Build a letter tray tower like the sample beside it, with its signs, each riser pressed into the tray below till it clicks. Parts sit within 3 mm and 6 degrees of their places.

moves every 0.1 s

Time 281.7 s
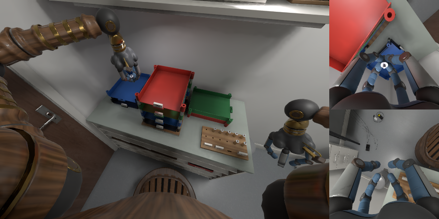C554 R647644280527587458440549563038t500471679i529500679m500529679r471500679e672537226 L451607384505599512464513408013t500517677i516500677m500484677r484500678e360547320 E505554

L480546511498508503500
L487548510497510503500
L493549510497511503500
L500547510496511503500
L504543508496511502500
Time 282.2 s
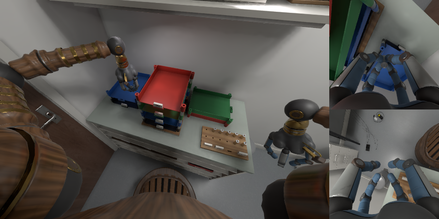C554 R647644280527587458440549563038t500471679i529500679m500529679r471500679e672537226 L445634391501600504446504416013t500517677i516500677m500484677r484500678e362560324 E505554

L505533506497509501500
L505522503498507501500
L503510500
Lt500481488i473499482m499528481r528500481
L499498499500500500500t500483490i476499484m499525484r525500484
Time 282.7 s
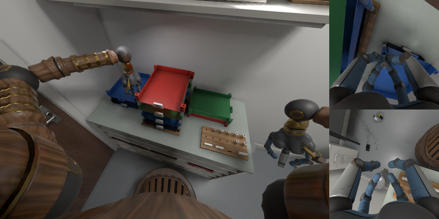C554 R647644280527587458440549563038t500471679i529500679m500529679r471500679e671537226 L447645392500600500438500422013t500517677i516500677m500484678r484500678e365566328 E505554

Lt500485492i479499487m499522487r522500487
Lr522500486
L500500499
L499503499
L499507498
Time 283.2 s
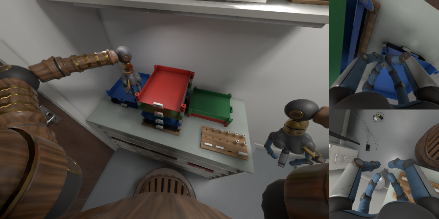C554 R647644280527587458440549563038t500471679i529500679m500529679r471500679e671537226 L447646392500600500438500422013t500517678i517499677m500484678r484500678e365566328 E505554

L499510498
L499511499
L498512499
L499512499e502512501
L499513499
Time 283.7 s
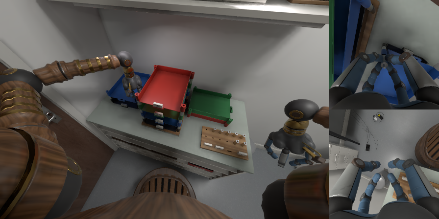C554 R647644280527587458440549563038t500471679i529500679m500529679r471500679e671537226 L447652392500600500438500422013t500517678i517499677m500484678r484500678e366570328 E505554

L499514499
L499514499500499500500t500484489i475501484m500526483r526500483
Lt500481488i473501482m500529481r529500481
Lt500479486i470501479m500532478r532500478
Li470500480
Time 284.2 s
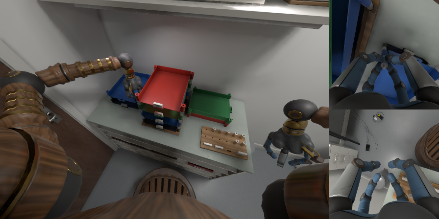C553 R647645281527587458440549563038t500471679i529500679m500529679r471500679e671538228 L447653393500600500438500421013t500517677i516500677m500485677r484500677e366572329 E505554

L498511499t500484491i477500486m500524485r524500485
L498506499t500494497i492500496m500509496r509500496
L498501499t500501500i501500500m500499500r499500500
L498500499t500501500i501500500m500499500r499500500
L499499499t500502499i501500499m500498499r498500499
L499489499t500502499i501500499m500498499r498500499
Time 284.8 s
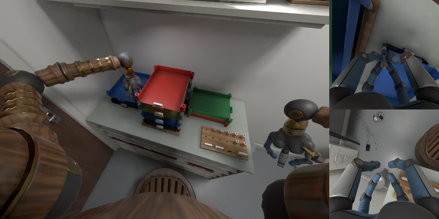C554 R647644280527587458440549563038t500471679i529500679m500529679r471500679e671537226 L447653392500600500438500421017t500519678i519500677m500482678r482500678e366571328 E505554

L499476499t500506500i505500500m500493500r493500500
L498464498t500511501i511500501m500489501r489500501
L498458497500499500500t500508501i512500501
L495453492500493499500i507500501
L492452485499487499500i502500501m500497501r497500501
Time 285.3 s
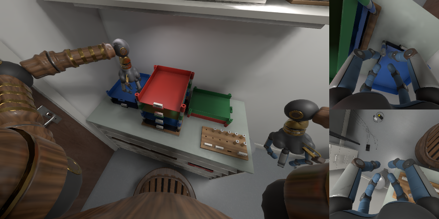C554 R647644280527587458440549563038t500471679i529500679m500529679r471500679e671537226 L446633391500600501442501418038t500529678i530500678m500472678r471500678e363560326 E505554

L491454480499484499500
L494458478499482499500
L498462476498482499500
L504464474497482499500
L512465472497482499500
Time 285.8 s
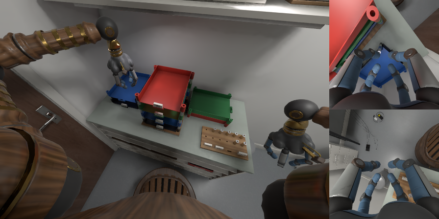C554 R647644280527587458440549563038t500471679i529500679m500529679r471500679e672537226 L445610379502600499472500404039t500529678i530500679m500471679r470500679e359546319 E505554

L522467470497483499500
L532471471496486499500
L539477473496490498500
L544482474496493499500
L547486476496495499500
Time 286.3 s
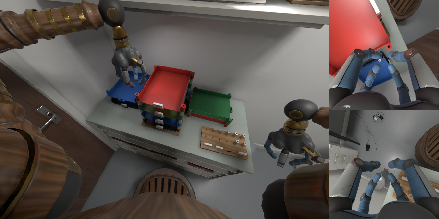C554 R647644280527587458440549563038t500471679i529500679m500529679r471500679e672537227 L463596364504600495496495400039t500529678i530500679m500471679r470500679e366534323 E505554

L549489478496496499500
L550492479496497499500
L550494480497497499500
L550496480497497499500
L550497481498497499500e541491521
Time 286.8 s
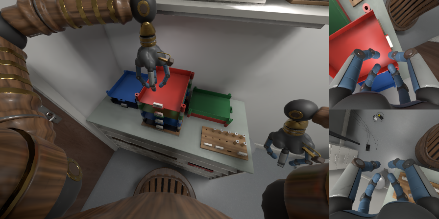C554 R647644280527587458440549563038t500471679i529500679m500529679r471500679e671537226 L491592353505599489502489401039t500529678i530500679m500471679r470500679e387528337 E505554

L550498482498497499500e543491519
L550499482498497499500e545505523
L550501482499495500500e548515525
L549505482499494501500
L549507482500493501500
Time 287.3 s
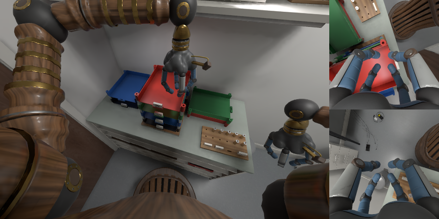C554 R647644280527587458440549563038t500471679i529500679m500529679r471500679e671537226 L520592343504599486511486402039t500529678i530500679m500471679r470500679e413528349 E505554

L549511483501492501500
L548515484501491502500
L546520486501490502500
L544526489502490501500
L540533492502491501500
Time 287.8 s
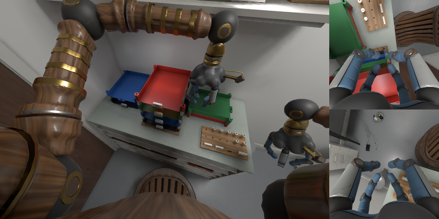C554 R646644280527587458440549563038t500471679i529500679m500529679r471500679e671537226 L547602336501599488529488405039t500529678i530500679m500471679r470500679e442528353 E505554

L536537494502492501500
L533540497503494500500
L530543499503495500500
L528545500503495500500
L526547501503496499500
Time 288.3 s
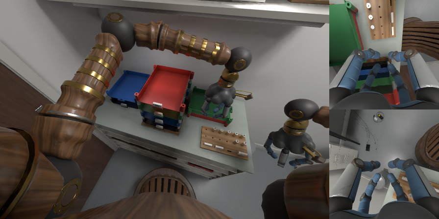C554 R646644280527587458440549563038t500471679i529500679m500529679r471500679e671537226 L566625335499600492541493409039t500529678i530500679m500471679r470500679e464538354 E505554

L524547502502497499500
L524547503502497499500
L524548503503497499500
L524547503504497499500
L524545503504497499500
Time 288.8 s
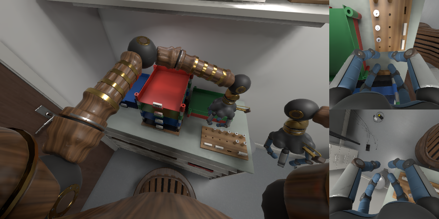C554 R646644280527587458440549563038t500471679i529500679m500529679r471500679e670537226 L581651336499600495546496412039t500529678i530500679m500471679r470500679e481553351 E505554

L523542502504498498500
L517533501503498498500
L511522501
L505510501502499499500
hold
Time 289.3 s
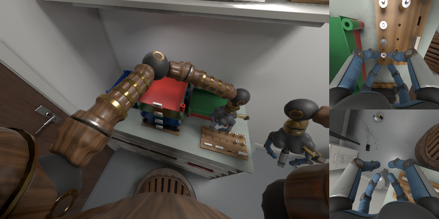C554 R646644280527587458440549563038t500471679i529500679m500529679r471500679e670537226 L590667337500600499550499413039t500529678i530500679m500471679r470500679e491563348 E505554

hold
hold
L499505501
L499512501500501500500
L499519500
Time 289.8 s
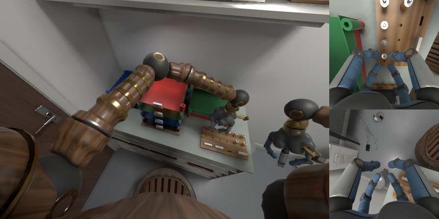C554 R646644280527587458440549563038t500471679i529500679m500529679r471500679e670537226 L590670337500600500549500413039t500529678i530500679m500471679r470500679e491565348 E505554

L499523500
L499522499
L499518499
L498509500
L498502499
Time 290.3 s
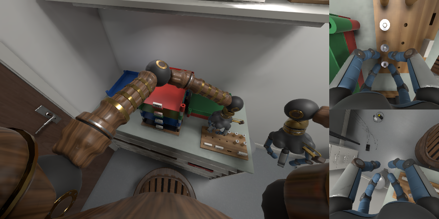C554 R646644280527587458440549563038t500471679i529500679m500529679r471500679e670537226 L590680338500600499549500413039t500529678i530500679m500471679r470500679e493571347 E505554

hold
L499499499
Lt500498500i498500500m500503500r502500500
Lt500493500i492500500m500508500r508500500
Lt500489500i489500500m500512500r512500500
Lt500489500i488500500m500512500r512500500
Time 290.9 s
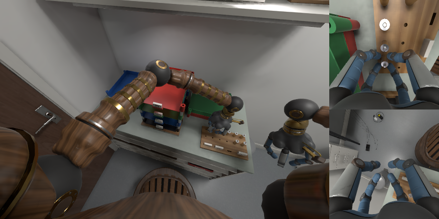C554 R646644280527587458440549563038t500471679i529500679m500529679r471500679e670537226 L590680337500600500549500413027t500523679i524500679m500476679r476500679e493571347 E505554

Lt500498499i496500498m500504498r504500498
Lt500491495i485500492m500515492r515500492
Lt500483490i475500484m500526483r525500484
Lt500478487i468500479m500532478r532500479
L499497499
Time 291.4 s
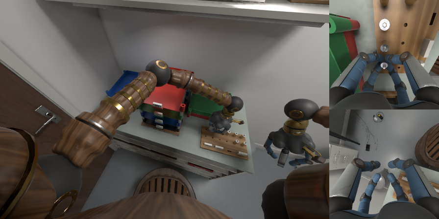C554 R646644280527587458440549563038t500471679i529500679m500529679r471500679e670537226 L590680337500600500549500413013t500517677i516500677m500484677r484500677e493571347 E505554

L499488499i470500480m500530479
L499476499
L499467500
L498461499e497475501
L493455500e491470503
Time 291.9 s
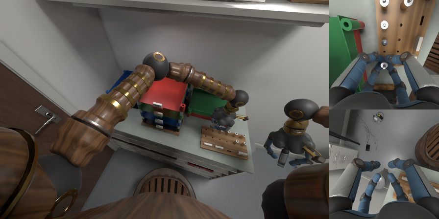C554 R646644280527587458440549563038t500471679i529500679m500529679r471500679e670537226 L590667337500600500549500413013t500517677i516500677m500484677r484500677e491562348 E505554

L487450501500500499500e484471506
L481450502500499499500
L476452503500499499500
L473453504500499499500
L472453504
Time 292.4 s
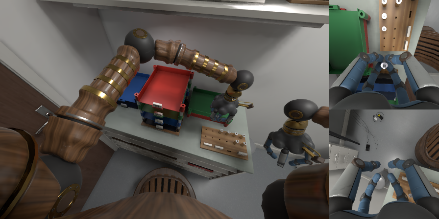C554 R646644280527587458440549563038t500471679i529500679m500529679r471500679e670537226 L579640339503600501550499413013t500517677i516500677m500484677r484500677e476545352 E505554

L470454504500499499500
L469456505
L467457505499499499500
L465458505499498499500
L463460506e464487500
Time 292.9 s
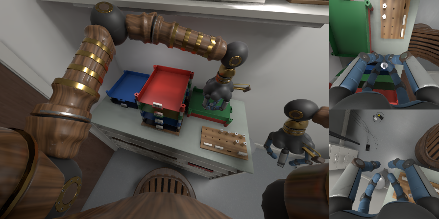C554 R646644280527587458440549563038t500471679i529500679m500529679r471500679e671537226 L562616342506600501552498415013t500517677i516500677m500484677r484500677e455529353 E505554

L462461507500499500500e462498502
L460463508501499499500e460494499
R499499499 L458466508e459499499
L456469509500499500500e459507500
L454473510501498500500e458504497
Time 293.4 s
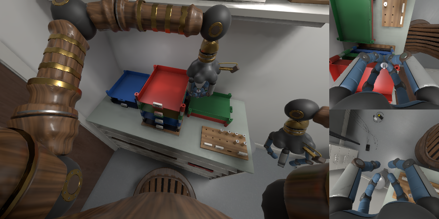C554 R646644280527587458440549563038t500471679i529500679m500529679r471500679e671537226 L540596347508600503553498415013t500517677i516500677m500484677r484500677e430527352 E505554

L452477511e456496492
L450481511501499501500e454494488
L449485511502499501500
L448489512502499501500
L447492512502498501500
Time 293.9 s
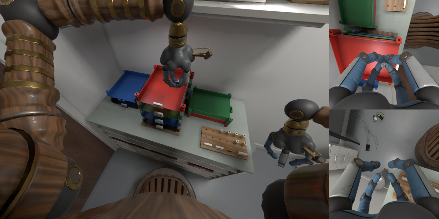C554 R646644280527587458440549563038t500471679i529500679m500529679r471500679e671537226 L513587353508599507555501416013t500517677i516500677m500484677r484500677e403525344 E505554

L447494512502498501500
L447497512503499501500
L448499512503499502500
L449500511503499502500m500529480
L452500510503498502500
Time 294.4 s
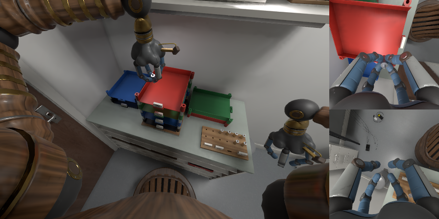C554 R647644280527587458440549563038t500471679i529500679m500529679r471500679e671537226 L485585360506599512557507418013t500517677i516500677m500484677r484500677e378528331 E505554

L462501508
L475500505501499501500
L487500502501500501500
hold
hold
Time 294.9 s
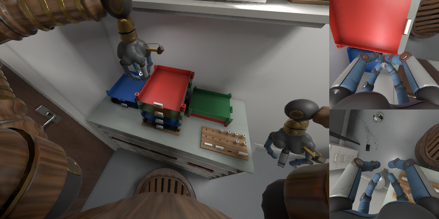C554 R647644280527587458440549563038t500471679i529500679m500529679r471500679e671537226 L473586363505599515558509419013t500517677i516500677m500484677r484500677e370530325 E505554

hold
B500500499
B500500489
B500501472
B501501456
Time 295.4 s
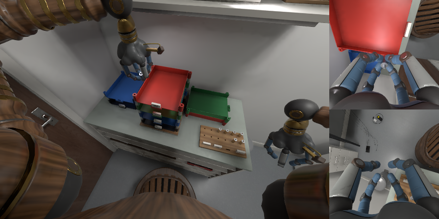C554 R647644280527587458440549563038t500471679i529500679m500529679r471500679e672537226 L473586363505599515558509419013t500517677i516500677m500484677r484500677e370530325 E505554

B501501447
B500501446
B500501453
B500500467
B500500484
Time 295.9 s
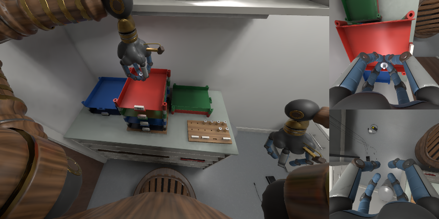C554 R647644280527587458440549563038t500471679i529500679m500529679r471500679e671537226 L473586363504599515558510419013t500517677i516500677m500484677r484500677e369530325 E505554

hold
hold
hold
Lt500479486i470499479
hold
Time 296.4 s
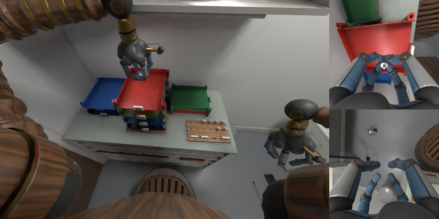C554 R647644280527587458440549563038t500471679i529500679m500529679r471500679e671537226 L473586363505599515558509419013t500517677i516500677m500484677r484500677e370530325 E505554

hold
hold
hold
L487497502501499500500
L474494506502498501500
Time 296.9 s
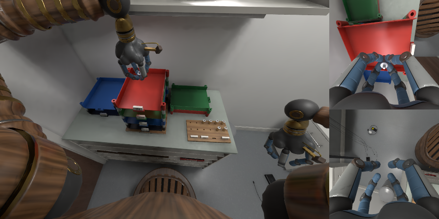C554 R647644280527587458440549563038t500471679i529500679m500529679r471500679e671537226 L469585364504599516559510420013t500517677i516500677m500484677r484500677e368530323 E505554

L461494509503498502500
L452496511504498502500
L449502512505497502500
L449509513506497502500
L451517514506497501500
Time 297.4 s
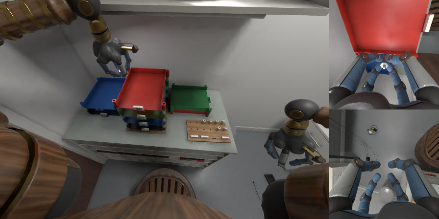C554 R647644280527587458440549563038t500471679i529500679m500529679r471500679e672537226 L443587371500597524562519424013t500516677i516500677m500484677r484500677e354535308 E505554

L454523514505497500500
L458528515504498500500
L461532517504499500500
L465535519502498499500
L470536523
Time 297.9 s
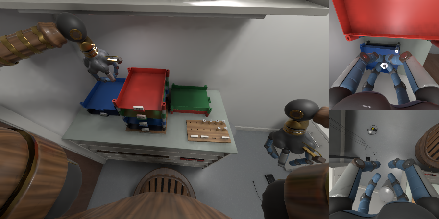C554 R647644280527587458440549563038t500471679i529500679m500529679r471500679e672537226 L421604382501596529565522427013t500516677i516500677m500484677r484500677e343550295 E505554

L474536529498499499500
L478534534495499499500
L484531540492500499500
L489527545491500499500
L494524547490500499500
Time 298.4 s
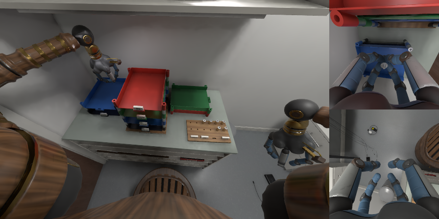C554 R647644280527587458440549563038t500471679i529500679m500529679r471500679e672537226 L411622403504599515566509425013t500516677i516500677m500484677r484500677e347560305 E505554

L498522548491500500500
L501521549492500500500e539511550
L503520550493499501500
L505521549494500502500
L507522548497500502500
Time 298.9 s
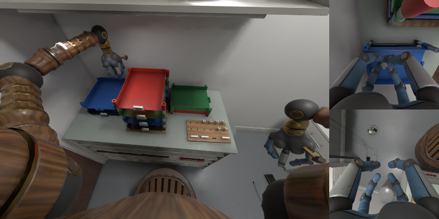C554 R647644280527587458440549563038t500471679i529500679m500529679r471500679e672537226 L412635430504600499566497425013t500516677i516500677m500484677r484500677e368565330 E505554

L508523546499500502500
L508522542501500503500
L507517532
L505512521503500502500
L503505511
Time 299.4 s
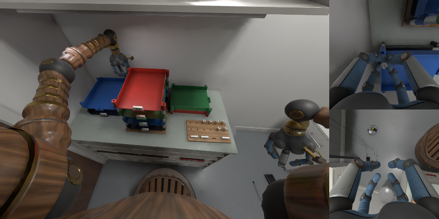C554 R647644279527587458440549563038t500471679i529500679m500529679r471500679e671537225 L414645448501600499566499425013t500516677i516500677m500484677r484500677e390569345 E505554

hold
hold
Lt500479487i470500479m500529481
hold
hold
L501499499
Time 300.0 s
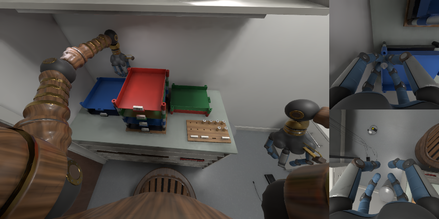C554 R647644280527587458440549563038t500471679i529500679m500529679r471500679e671537225 L414645448500600500566500425013t500516677i516500677m500484677r484500677e391569346 E505554

L501499499
hold
hold
L499503499
L500506499
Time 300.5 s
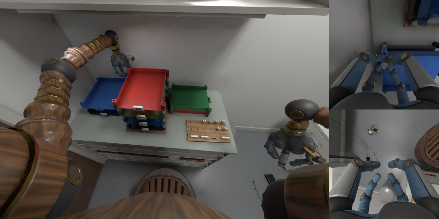C554 R647644280527587458440549563038t500471679i529500679m500529679r471500679e671537225 L415646448500600500566500425013t500516677i516500677m500484677r484500677e391570346 E505554

L500509499
L499511498
L499512498
L499513498
L500514499
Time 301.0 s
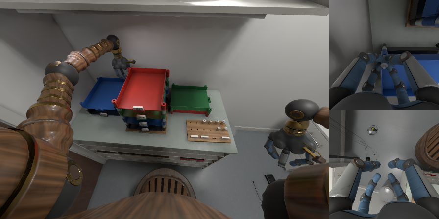C554 R647644280527587458440549563038t500471679i529500679m500529679r471500679e671537225 L415653448500600500566500425013t500516677i516500677m500484677r484500677e392573346 E505554

L499513499
L499512499t500480487m500530479
L498512500
hold
hold
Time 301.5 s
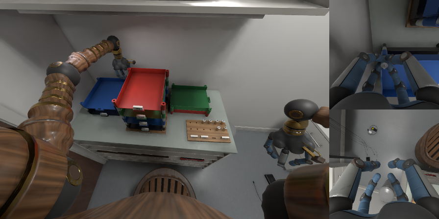C553 R647644280527587458440549563038t500471679i529500679m500529679r471500679e671537227 L414653449500600500566500425012t500517677i516500677m500485677r484500677e392574348 E505554

L499507499t500484491i477500486m500523486r523500486
L499503499t500495497i492500496m500508496r508500496
Lt500501500i501500500m500499500r499500500
L499501499t500501500
L499492499t500501500i502500500m500498500r499500500
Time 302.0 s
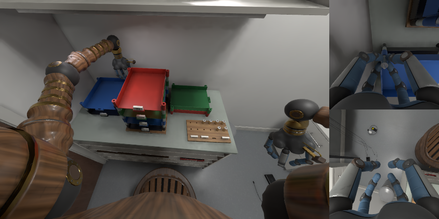C554 R647644280527587458440549563038t500471679i529500679m500529679r471500679e671537226 L415652448500600500566500425017t500519678i518501677m500483677r481501678e392573346 E505554

L499479499t500502500i502500500m500498500r499500500
L499466498t500505500i506500500m500493500r494500500
L499461495t500513500i513500501m500486501r486499500
L497466484501501498500i513499501m500486501
L495475470501502496500
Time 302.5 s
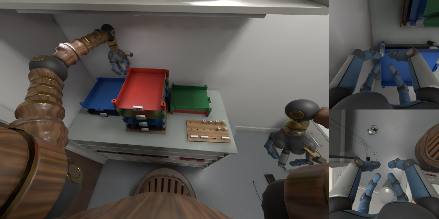C554 R647644279527587458440549563038t500471679i529500679m500529679r471500679e671537225 L414636444502600501565500424042t500532678i530500678m500470678r469500678e386565343 E505554

L492484457502503494500i505500501r496500501
L492491449502504492500i503500501m500497501r498500501e448510460
L492494446502504492500t500500501
L494494446503504492500
L496491446503504493500
